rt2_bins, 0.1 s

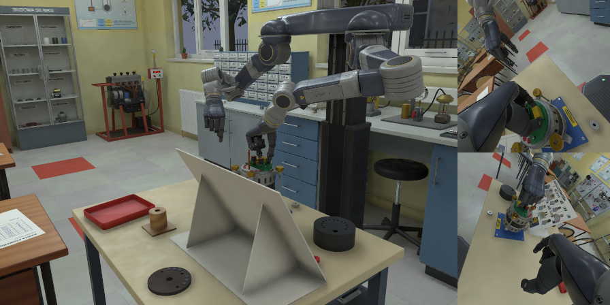R 383 -173 1031, 1 0 -100, 50 87 0, 42, tips 15 8 124, 15 85 125, 7 43 74, -10 40 66, -22 40 60. L 375 65 1002, -1 2 -100, -3 100 2, 12, tips 15 -27 124, 16 -62 125, 7 -45 62, -10 -43 56, -22 -42 51. Base. Camera 1138 953 1360, -55 -79 -28, -81 58 -3

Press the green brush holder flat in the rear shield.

0 128 128 128 128 128 128 145 128 128 128 128 128 128 128 128 128 128 128 128 128 128 128 128 128 128 128 128 128 255 128 128 128 128 128 128 128 128 128 128 128 128 128 128 128 128 128 128
